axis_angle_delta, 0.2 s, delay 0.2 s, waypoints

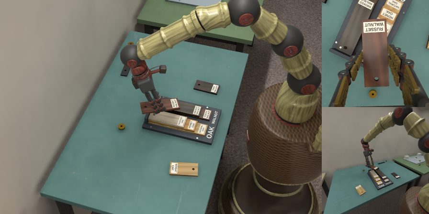R 604 34 149, -32 -4 -95, -18 98 2, 56. Base. Camera 580 1215 1487, 1 -65 -76, -100 0 -1

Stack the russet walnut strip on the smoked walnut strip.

position: -5.1 -4.7 -2.1; rotation: 0.02 0.00 -1.00 27.0; gripper: 4.7
base: 0.0 0.0 0.1
